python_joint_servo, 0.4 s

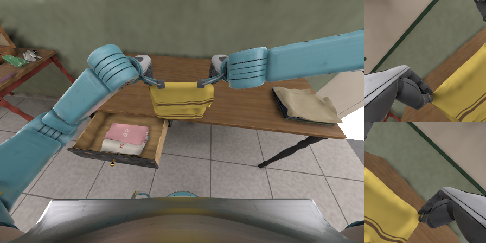R joints 113 36 -109 125 39 -78 100, 520 -119 1109, 34 0 -94, 94 0 34, 0, tips 14 42 123, 22 50 126, 5 42 122. L joints 60 28 -49 126 16 -102 57, 518 119 1110, 34 0 -94, -94 0 -34, 0, tips 15 -37 124, 22 -48 125, 5 -45 122. Torso joints 354. Base. Head 0 55. Camera 126 -3 1399, 57 0 -82, 0 -100 0
right.servo_j([1.972, 0.637, -1.897, 2.177, 0.677, -1.364, 1.737])
right.gripper.move(0.000)
right.move_thumb(0.014, 0.042, 0.123)
right.move_index(0.022, 0.050, 0.126)
right.move_middle(0.005, 0.042, 0.122)
left.servo_j([1.040, 0.488, -0.858, 2.192, 0.280, -1.778, 0.987])
left.gripper.move(0.000)
left.move_thumb(0.015, -0.037, 0.124)
left.move_index(0.022, -0.048, 0.125)
left.move_middle(0.005, -0.045, 0.122)
torso.move(0.354)
base.move(0.000, 0.000, 0.000)
head.move(-0.002, 0.960)

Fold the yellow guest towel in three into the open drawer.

right.servo_j([1.973, 0.633, -1.896, 2.177, 0.678, -1.368, 1.738])
right.move_thumb(0.020, 0.076, 0.104)
right.move_index(0.018, 0.025, 0.112)
right.move_middle(0.005, 0.036, 0.118)
left.servo_j([1.038, 0.492, -0.855, 2.195, 0.282, -1.776, 0.986])
left.move_thumb(0.021, -0.073, 0.105)
left.move_index(0.017, -0.022, 0.110)
left.move_middle(0.005, -0.037, 0.118)
base.move(-0.001, 0.064, -0.019)
